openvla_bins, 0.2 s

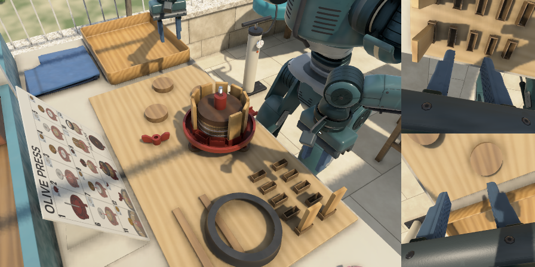R -104 -332 988, 1 70 71, -94 26 -24, 47. L 263 61 671, 2 70 71, -50 -61 61, 34. Base. Camera 694, -1 -70 -71

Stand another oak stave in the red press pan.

128 128 128 128 128 128 109 153 148 115 128 128 128 78 128 128 128
